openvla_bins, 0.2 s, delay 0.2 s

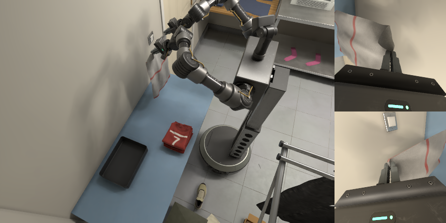R -8 -552 1439, -68 7 73, 61 60 52, 5. L -91 -388 1346, -68 7 73, -61 -61 -51, 4. Base. Camera 1573, -6 -52 -85

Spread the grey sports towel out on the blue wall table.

127 128 128 128 128 128 16 128 129 128 128 128 128 0 128 128 127
